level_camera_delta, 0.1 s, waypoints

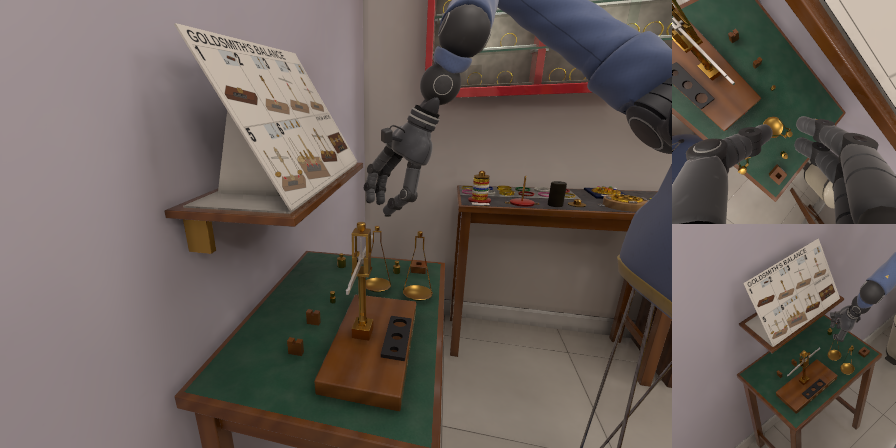R 98 223 781, -40 91 11, -42 -29 86, 30, tips 0 -27 176, 15 25 178, -15 26 178. Base. Camera 462, -1 33 94, 100 4 0

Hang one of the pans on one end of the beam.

R496540529499479498501t500501500i500500500m500500500 B500500500
